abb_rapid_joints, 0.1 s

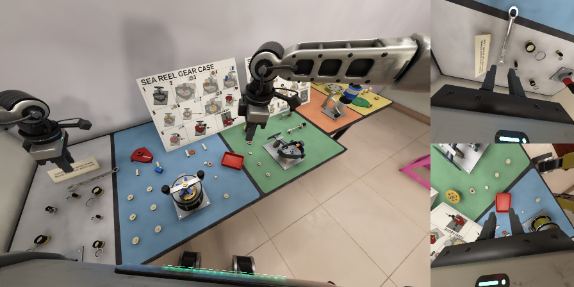R joints 99 27 -102 98 -83 81 -19, 441 -79 982, 0 0 -100, -100 2 0, 28. L joints 90 88 -105 106 -103 86 142, 326 491 914, -13 20 -97, -84 -54 0, 26. Torso joints 441. Base. Head 4 50. Camera 117 5 1310, 64 5 -77, 7 -100 0
T_ROB_R: MoveAbsJ [99.0,26.7,-102.1,97.6,-83.2,81.0,-19.3], vmax, fine, tool0;
T_ROB_R: g_MoveTo 27.6;
T_ROB_L: MoveAbsJ [90.2,87.6,-105.2,105.5,-102.7,86.4,142.3], vmax, fine, tool0;
T_ROB_L: g_MoveTo 25.9;
Set_torso [441.1];
Set_base [0.0,0.0,0.0];
Set_head [4.0,50.1];

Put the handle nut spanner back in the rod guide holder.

Stop;
